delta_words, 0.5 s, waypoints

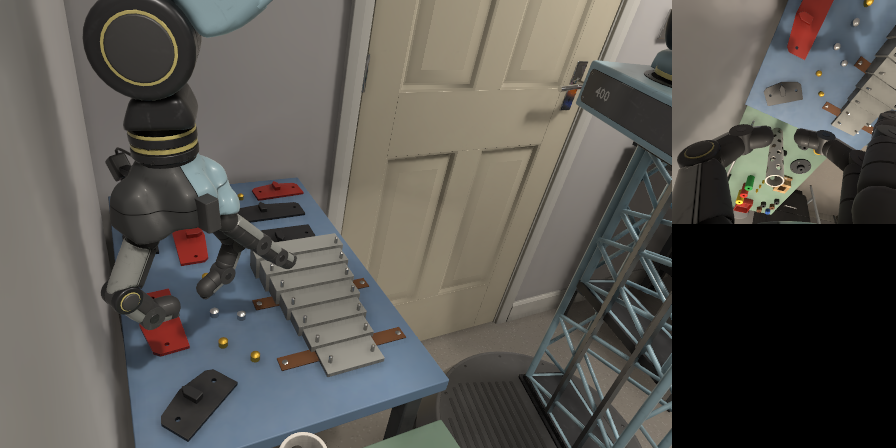R -120 378 401, 8 100 -3, 65 -3 76, 24, tips 0 -25 158, 30 122 159, 0 23 160, -30 122 159. Camera 555, 6 54 84, 99 -11 0

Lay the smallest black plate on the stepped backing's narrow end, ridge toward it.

R down 118 open 1t500500500i500504496m500501500r500504496
